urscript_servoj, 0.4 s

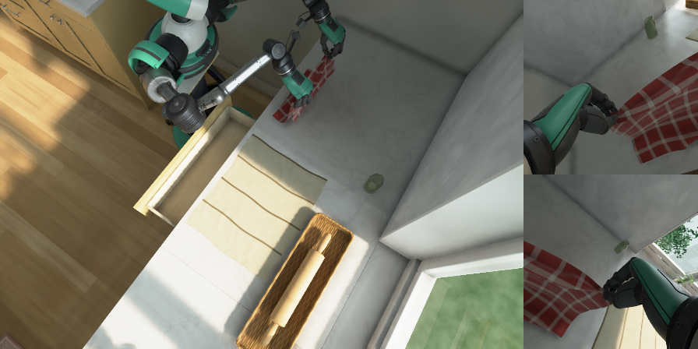R joints 118 31 -85 93 -106 90 -115, 565 -65 1129, -1 0 -100, 100 -8 -1, 0, tips 15 37 125, 21 51 126, 4 51 126, -13 47 122, -28 49 109. L joints 100 45 -64 99 68 -91 44, 569 165 1121, 0 0 -100, -100 7 0, 0, tips 16 -41 123, 21 -55 125, 4 -54 125, -13 -49 122, -27 -51 110. Torso joints 228. Base. Camera 774 -691 2082, -19 31 -93, 88 48 -2
servoj([2.0525, 0.5381, -1.4760, 1.6159, -1.8504, 1.5660, -2.0002]) # right
rq_move(255) # right
set_thumb([0.015, 0.037, 0.125]) # right
set_index([0.021, 0.051, 0.126]) # right
set_middle([0.004, 0.051, 0.126]) # right
set_ring([-0.013, 0.047, 0.122]) # right
set_little([-0.028, 0.049, 0.109]) # right
servoj([1.7423, 0.7892, -1.1096, 1.7226, 1.1834, -1.5960, 0.7715]) # left
rq_move(255) # left
set_thumb([0.016, -0.041, 0.123]) # left
set_index([0.021, -0.055, 0.125]) # left
set_middle([0.004, -0.054, 0.125]) # left
set_ring([-0.013, -0.049, 0.122]) # left
set_little([-0.027, -0.051, 0.110]) # left
set_torso([0.228])
set_base([0.000, 0.000, 0.0000])

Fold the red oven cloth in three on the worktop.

servoj([1.9774, 0.5010, -1.5239, 1.5039, -1.9163, 1.4577, -2.0472]) # right
set_thumb([0.017, 0.057, 0.117]) # right
set_index([0.020, 0.040, 0.122]) # right
set_middle([0.005, 0.045, 0.123]) # right
set_ring([-0.013, 0.048, 0.122]) # right
servoj([1.6872, 0.7289, -1.1558, 1.5995, 1.1122, -1.4872, 0.7261]) # left
rq_move(254) # left
set_thumb([0.017, -0.054, 0.118]) # left
set_index([0.020, -0.046, 0.122]) # left
set_middle([0.004, -0.049, 0.123]) # left
set_ring([-0.013, -0.050, 0.122]) # left
set_base([0.000, 0.000, -0.0001])
